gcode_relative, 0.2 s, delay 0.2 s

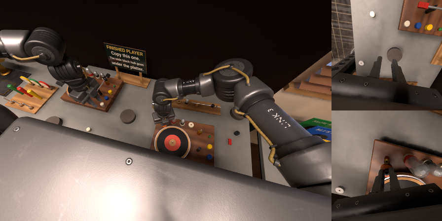R 383 97 95, -1 0 -100, 51 -86 0, 14. L 346 430 252, 0 0 -100, 99 -11 0, 26. Base. Camera 114 17 751, 47 12 -87, 25 -97 0

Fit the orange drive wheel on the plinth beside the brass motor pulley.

T1 G91 G1 X-0.4 Y0.2 Z-3.3 A0.0 B0.0 C0.0 S0.0
